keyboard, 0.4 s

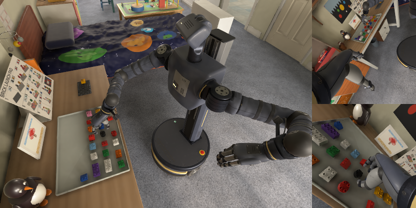R -306 847 554, -1 100 0, -86 -1 -51, 31, tips 14 15 124, 15 78 125, 6 43 74, -10 40 66, -22 39 59. L 313 618 276, 0 100 0, 98 0 -21, 96, tips 15 12 123, 21 -106 124, 4 -106 125, -13 -107 122, -28 -104 102. Base. Camera 902, 1 74 67, 100 -2 0

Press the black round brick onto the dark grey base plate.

R> a1 f20 s1 x10 thumb 0 4 0 index 0 -6 0
